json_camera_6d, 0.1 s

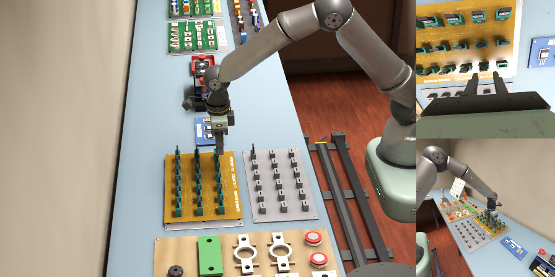R 33 24 2022, 4 85 53, -4 -53 85, 34. Base. Camera 1984, -4 -85 -53
{"arm": {"position": [0.033, 0.024, 2.022], "rotation": [-0.998, 0.057, -0.015, -0.043, -0.531, 0.846], "gripper": 0.034}, "base": [0.000, 0.000, 0.000]}

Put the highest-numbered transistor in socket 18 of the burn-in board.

{"arm": {"position": [0.064, 0.013, 2.034], "rotation": [-0.998, 0.057, -0.015, -0.043, -0.531, 0.846], "gripper": 0.034}, "base": [0.000, 0.000, 0.000]}
